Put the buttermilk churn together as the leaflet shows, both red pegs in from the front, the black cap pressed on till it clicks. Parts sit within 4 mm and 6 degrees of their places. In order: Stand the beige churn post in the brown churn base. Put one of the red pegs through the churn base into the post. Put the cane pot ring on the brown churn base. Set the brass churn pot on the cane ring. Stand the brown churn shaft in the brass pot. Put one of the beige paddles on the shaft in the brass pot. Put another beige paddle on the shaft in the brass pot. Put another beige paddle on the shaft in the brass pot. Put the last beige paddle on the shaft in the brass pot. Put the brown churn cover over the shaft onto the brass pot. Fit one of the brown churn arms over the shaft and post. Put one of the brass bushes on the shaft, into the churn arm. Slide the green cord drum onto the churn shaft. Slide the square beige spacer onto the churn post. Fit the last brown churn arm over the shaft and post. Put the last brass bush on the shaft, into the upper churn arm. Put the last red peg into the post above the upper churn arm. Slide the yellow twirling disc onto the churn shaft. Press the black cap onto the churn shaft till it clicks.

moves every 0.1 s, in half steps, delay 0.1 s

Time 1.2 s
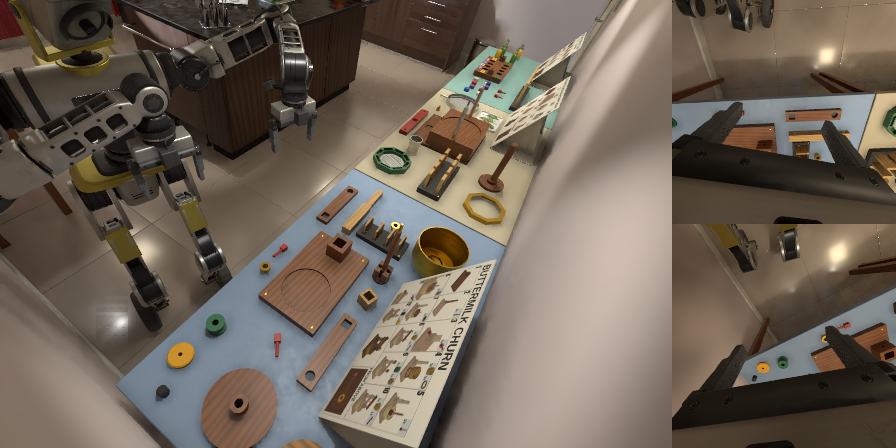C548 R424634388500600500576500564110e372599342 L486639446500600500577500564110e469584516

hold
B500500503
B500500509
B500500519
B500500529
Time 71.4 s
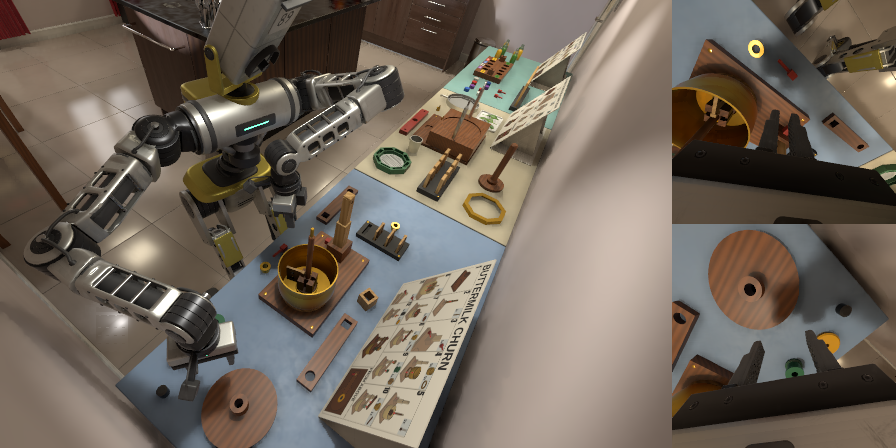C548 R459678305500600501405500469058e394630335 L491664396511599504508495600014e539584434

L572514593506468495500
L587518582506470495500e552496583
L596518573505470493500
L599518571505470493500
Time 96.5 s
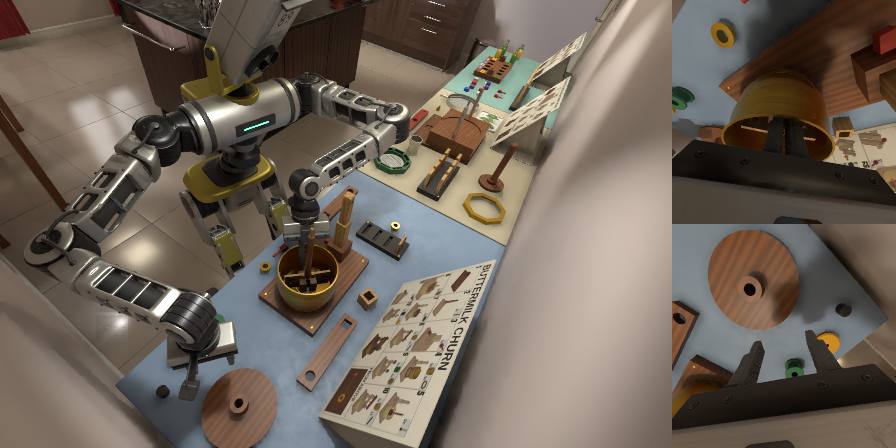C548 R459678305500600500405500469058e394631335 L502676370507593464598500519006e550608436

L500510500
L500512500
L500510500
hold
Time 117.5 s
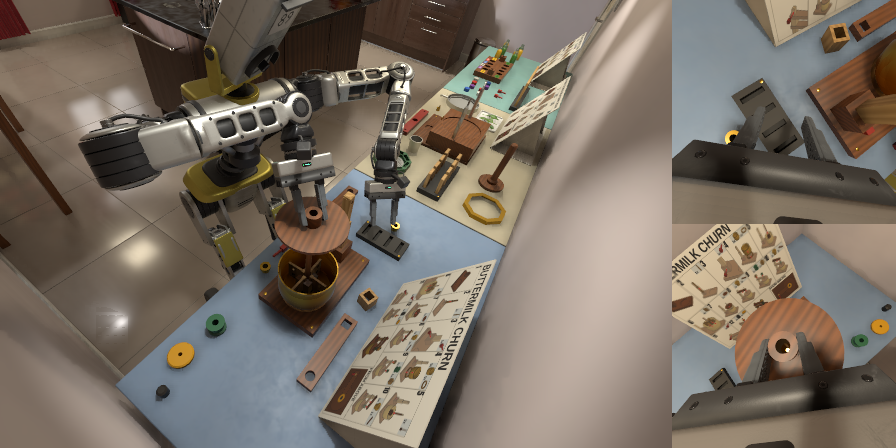C548 R504624360527579445410500456034e433580345 L557677410509586449402500481052e563610506

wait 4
R500510502
R500522502
R500528500
R500528500
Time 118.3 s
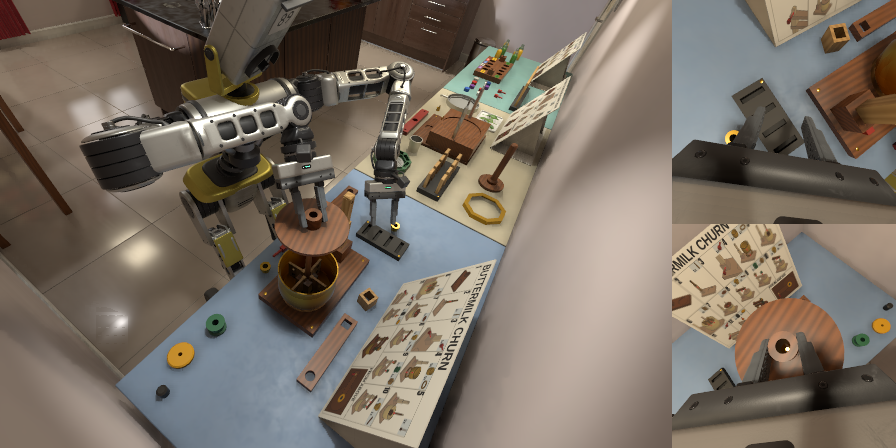C548 R504626360527579445410500456034e433581345 L557677410510586449402500481052e563610506

R500530500
R500532500
R500538500
R500546502
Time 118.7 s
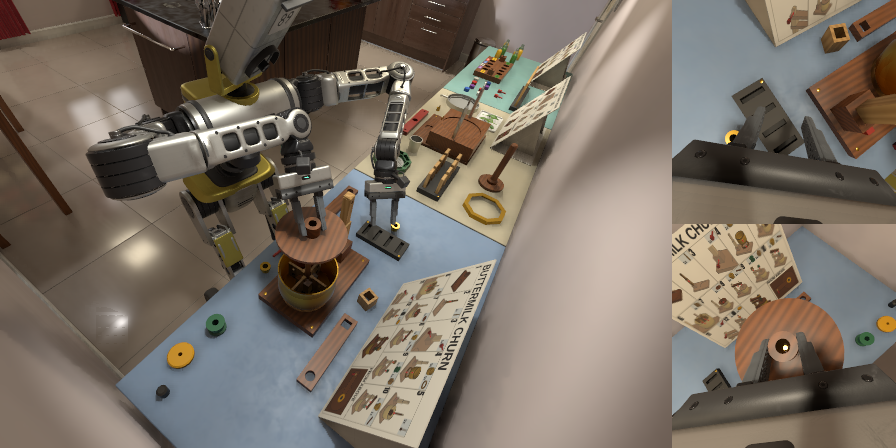C548 R504633360527579445410500456034e434584344 L557677410510586449402500481052e563610506

R500554502
R500558500
R500560500e514524495
R500562500e514522497
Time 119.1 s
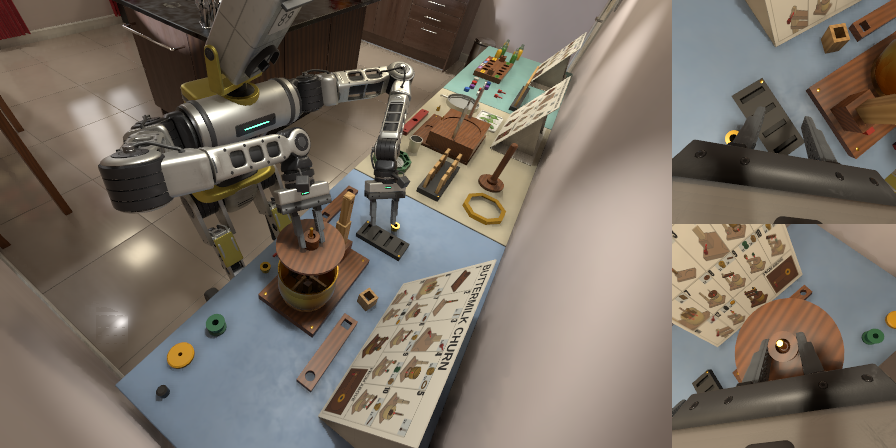C548 R504644360527579445410500456034e437589342 L557677410510586449402500481052e563610506

R500560500
R498556500
R498544502
R500528502
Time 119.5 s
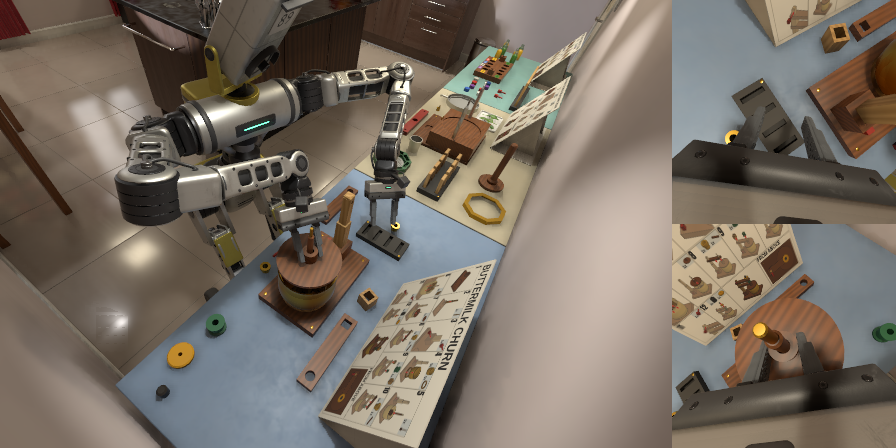C548 R504657360527579445410500456034e440595341 L557677410510586449402500481052e563610506

R500514500
hold
hold
hold
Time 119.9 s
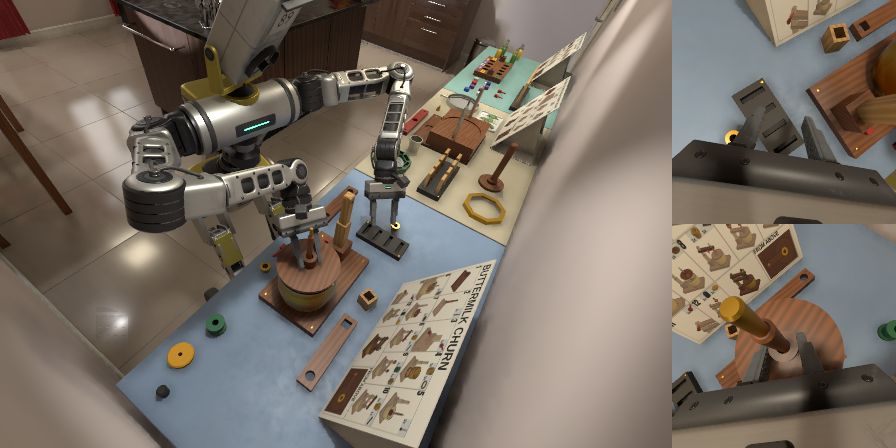C548 R504661360527579445410500456034e441597341 L557677410510586449402500481052e563610506

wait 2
R500500500
R500502500
R500504500
R500506500
R500508500
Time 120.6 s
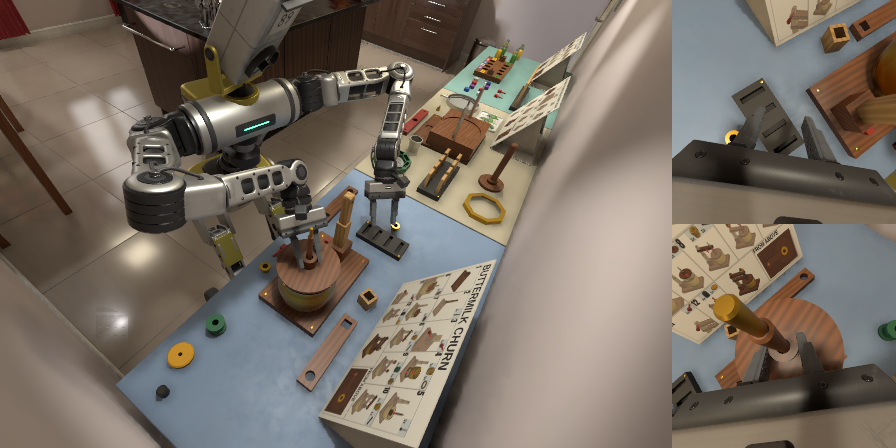C548 R504662360527579445410500456034e441597341 L557677410510586449402500481052e563610506

R500510502
R500510502
R500506500
hold
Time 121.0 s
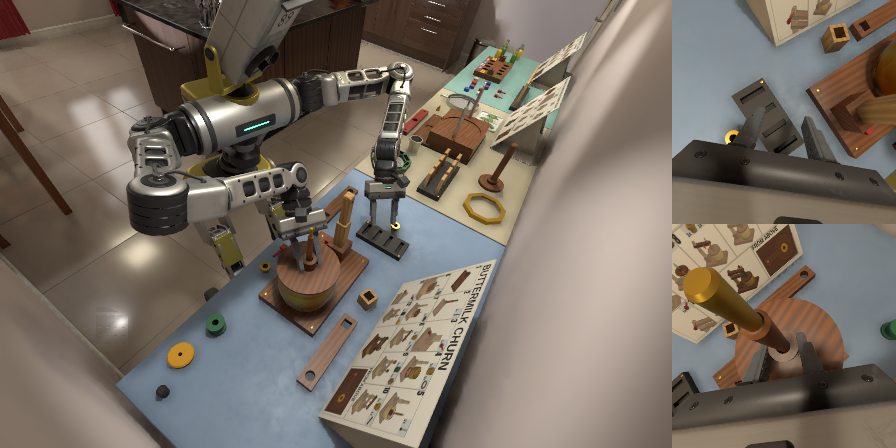C548 R504664360527579445410500456034e442599341 L557677410510586449402500481052e563610506

R500500500
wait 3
R500498500500500500514
hold
hold
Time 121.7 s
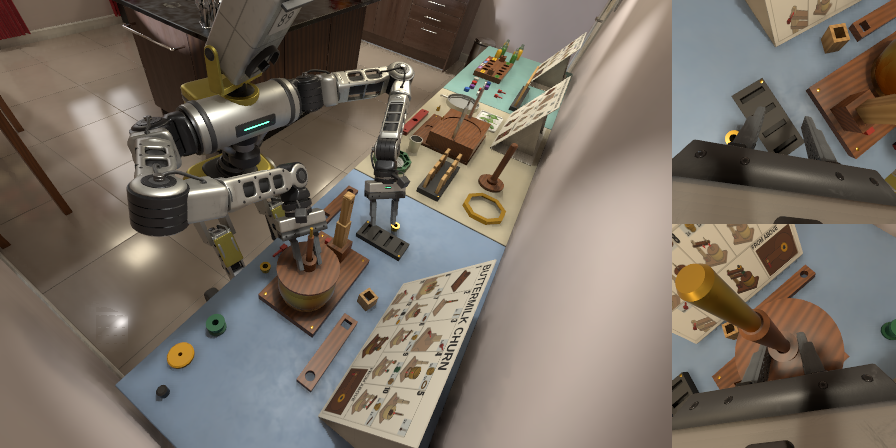C548 R504664360527579445410500456048e442599341 L557677410510586449402500481052e563610506

hold
R498498502
R493482515
R487462527
R481450532498496504500
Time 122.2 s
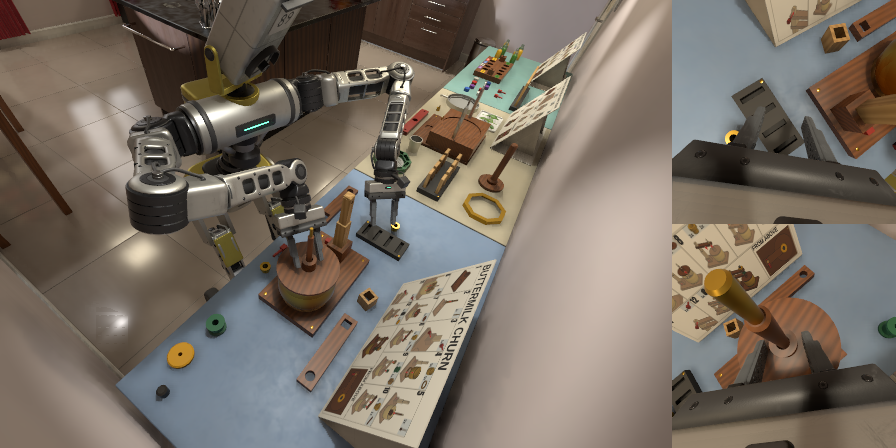C548 R503661362527579445410500456048e442598341 L557677410509586449402500481052e563610506

R475450529499490510500e489462507
R471462511500474520500e468468499
R467480489503460532500
R467494469504450540500
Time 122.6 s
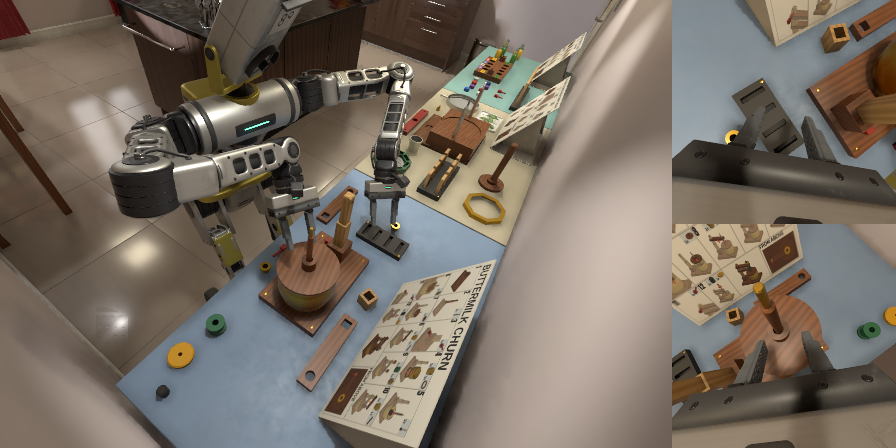C548 R497652366526581448417491444048e439591342 L557677410509586449402500481052e563610506

R470500463504442542505
R480502460504438540500
R490504457506436538500
R499504454508434537500
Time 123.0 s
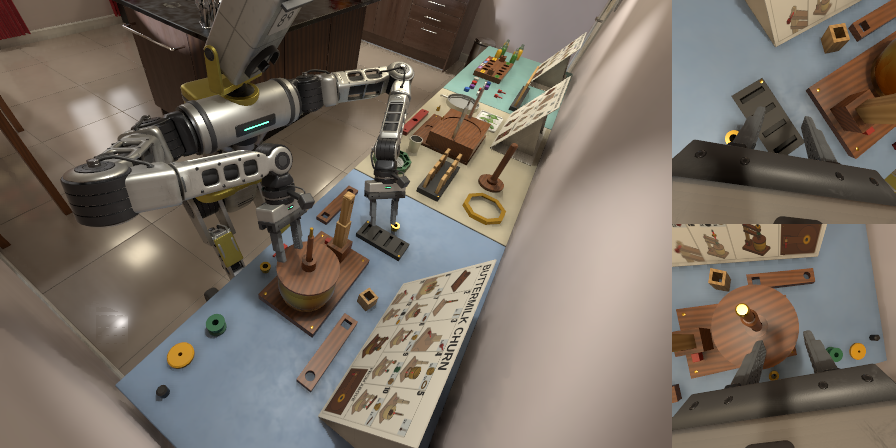C548 R492652358520590461454473415053e425592338 L557677410509586449402500481052e563610506

R510502455508434535500
R516502454509432531500e496508496
R520502454511432527505
R520502454511432525500
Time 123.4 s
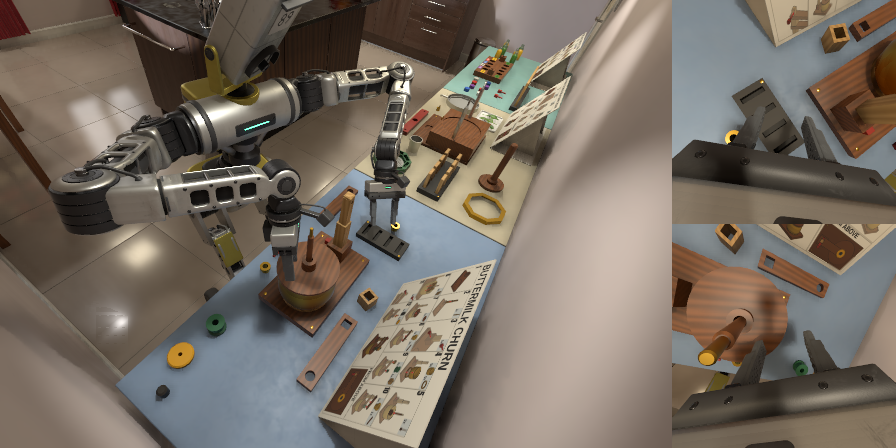C548 R494653348512596476507475404056e420595336 L557677410510586449402500481052e563610506

R520502454512430523503
R522502454514428519500
R524508453514430517500
R533530452514434515500
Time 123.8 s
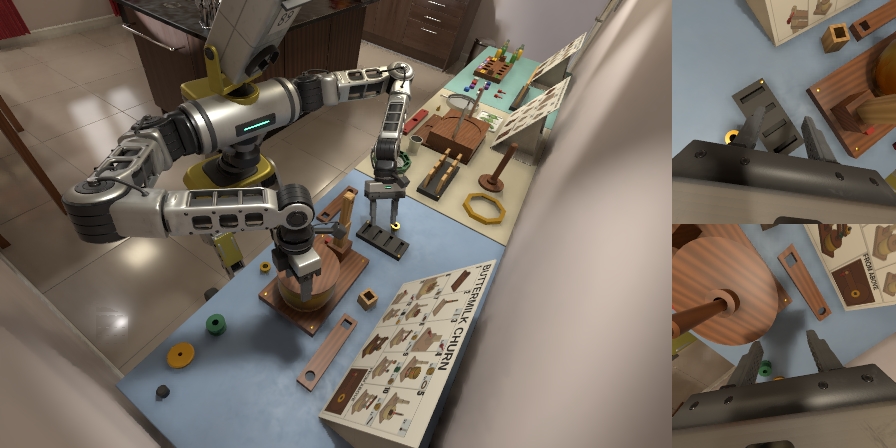C548 R499653338506599491557489419061e423599335 L557677410510586449402500481052e563610506

R545554451513442511500
R552580457509462507500
R555596464504482502505
R556602472500494500500
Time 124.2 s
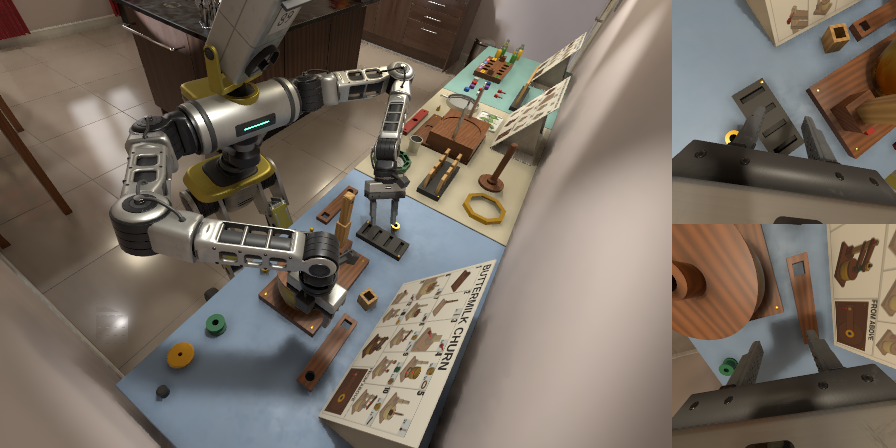C548 R509667328500600501582501443061e436606336 L557677410510586450402500481052e563610506

R554598475498498500497
R542578482
R529554487
R513526493
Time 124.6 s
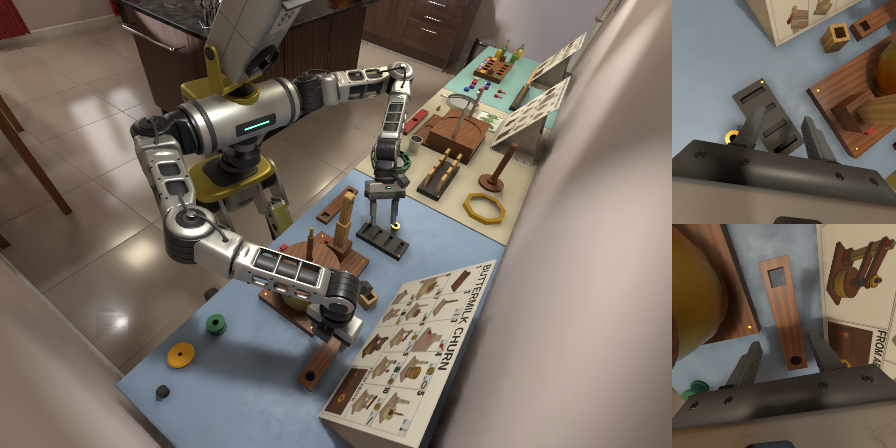C548 R519685324499600501583501445063e449618342 L557677410510586450402500481052e563610506

R504508498
hold
hold
hold
hold
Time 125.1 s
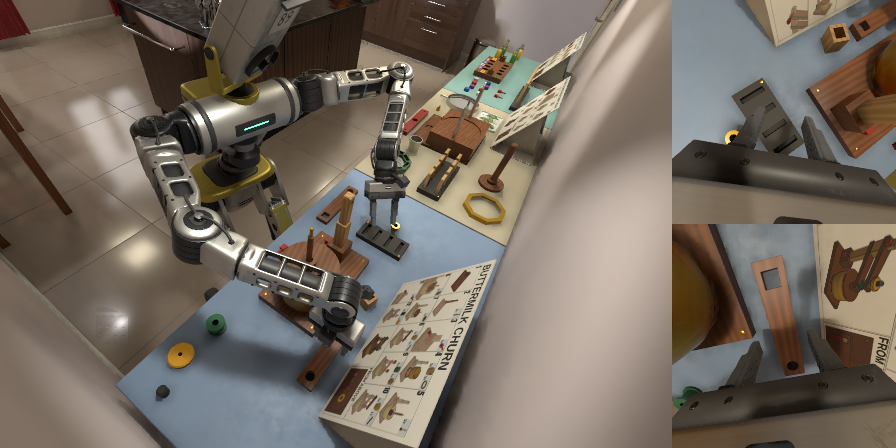C548 R520687323500600500583500445063e452620343 L557677410510586449402500481052e563610506

hold
R502520500
R502538500500502498500
R500544502
R500538502
